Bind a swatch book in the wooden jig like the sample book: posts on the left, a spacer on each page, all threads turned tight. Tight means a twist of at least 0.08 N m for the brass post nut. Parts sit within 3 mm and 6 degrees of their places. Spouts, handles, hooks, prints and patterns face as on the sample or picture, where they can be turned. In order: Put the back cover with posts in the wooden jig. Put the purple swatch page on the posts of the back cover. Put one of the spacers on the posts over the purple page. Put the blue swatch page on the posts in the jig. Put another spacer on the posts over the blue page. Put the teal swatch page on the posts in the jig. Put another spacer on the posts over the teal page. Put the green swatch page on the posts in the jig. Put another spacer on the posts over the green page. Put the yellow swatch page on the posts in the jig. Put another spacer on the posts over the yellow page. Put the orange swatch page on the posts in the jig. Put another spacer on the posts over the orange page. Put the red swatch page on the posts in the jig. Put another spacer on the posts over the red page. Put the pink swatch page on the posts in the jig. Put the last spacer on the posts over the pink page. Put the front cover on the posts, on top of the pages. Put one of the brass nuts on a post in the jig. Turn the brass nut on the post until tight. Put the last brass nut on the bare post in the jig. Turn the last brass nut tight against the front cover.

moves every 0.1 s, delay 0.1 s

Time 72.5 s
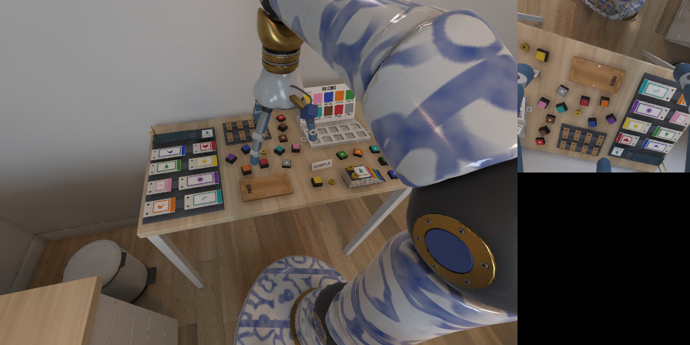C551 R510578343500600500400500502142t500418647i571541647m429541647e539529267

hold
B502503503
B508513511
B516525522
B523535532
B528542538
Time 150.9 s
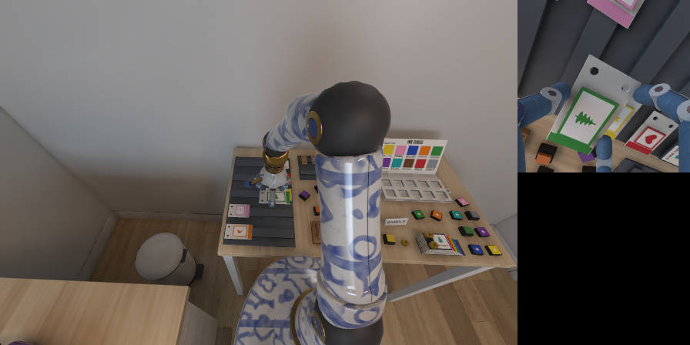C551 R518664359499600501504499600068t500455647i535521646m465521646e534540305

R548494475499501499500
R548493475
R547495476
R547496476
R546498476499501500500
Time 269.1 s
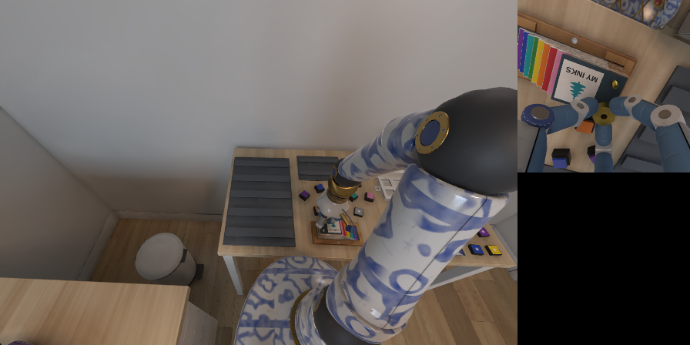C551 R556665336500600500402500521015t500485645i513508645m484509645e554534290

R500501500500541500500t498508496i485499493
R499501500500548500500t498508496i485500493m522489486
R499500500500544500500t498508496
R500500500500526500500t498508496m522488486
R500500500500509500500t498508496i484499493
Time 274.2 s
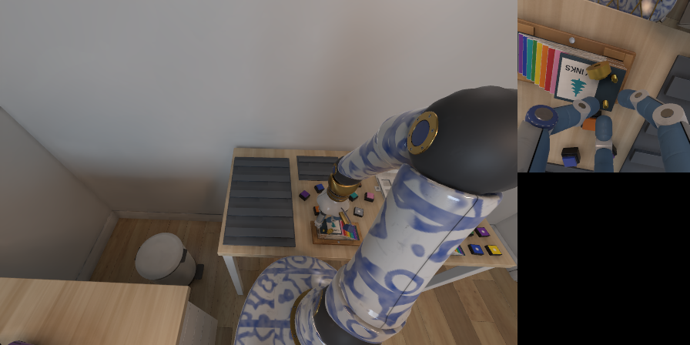C551 R556664337500600500412500547015t500486647i517510649m488507647e551534291

R500503501500553500500
R500503500500552500500
R500504500500552500500
R500504500501553500500
R500503500501553500500
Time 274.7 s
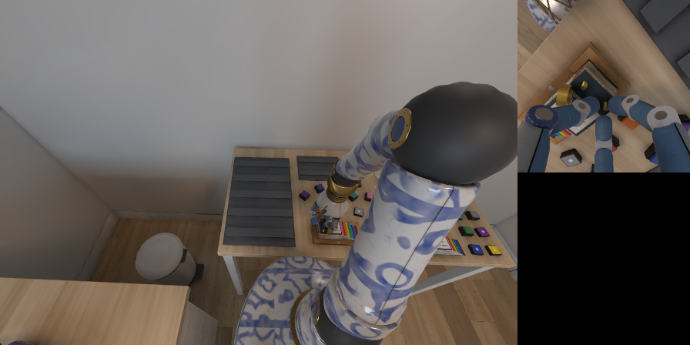C551 R556666337500600500495500600011t500486647i512507647m488507647e547535294

R500503500500552500500
R500504500500552500500
R500505500500552500500
R500504499500553500500
R500503499500552500500i499503500m497499501
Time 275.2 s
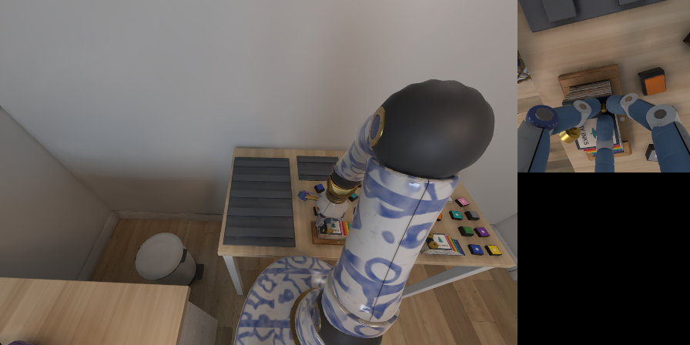C551 R556667337500600500582500557009t500488646i512504646m490507646e542535296

R500503499500553500500t500498501i499504501
R500503500500552500500m496500502
R500504500500552500500t500497502m495500503
R500504500500553500500t500497502i497501499
R499503499500553500500i495502499m494500503
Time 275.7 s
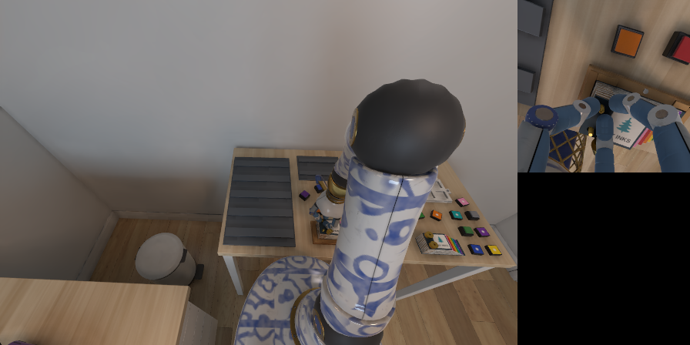C551 R556667337500600500592500461011t500486647i516505648m492507645e537536297

R499503498500553500500m493500503
R500504498500553500500i493504498m492499503
R500504498499553500500i492506499m491499504
R499503498499553500500t500501499i491510499m490498504
R499500500500481500500i492514501m490497504
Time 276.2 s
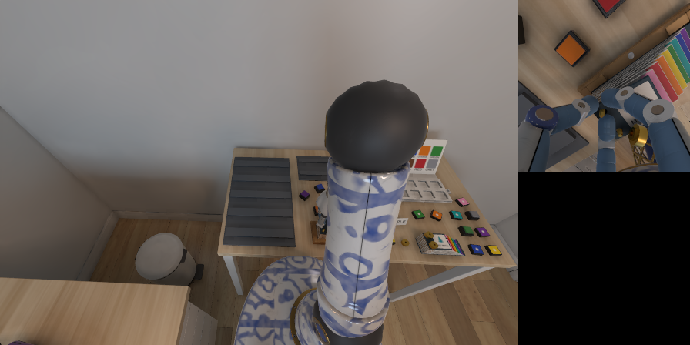C551 R557667337500600500515500401011t500485648i513498645m492509645e530538299

Ri497511501m489497504
R501501501i501504501
Ri504499501
Ri504496501m494501503
hold
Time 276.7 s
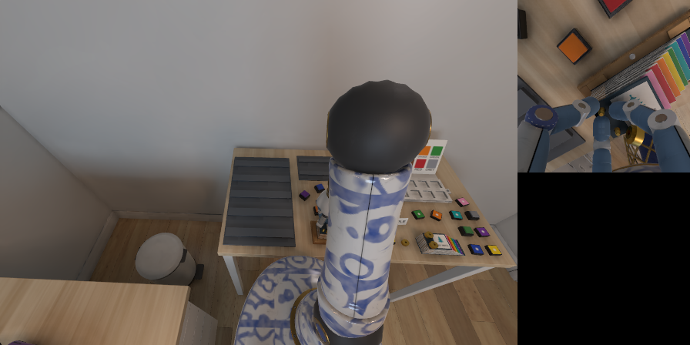C551 R557666338500600500540500408012t500486647i510509646m486505647e533537298

R500500500500500500500m495502502
Rm496503502
hold
Rm499503501
R500500500500500500500
Rm500503501
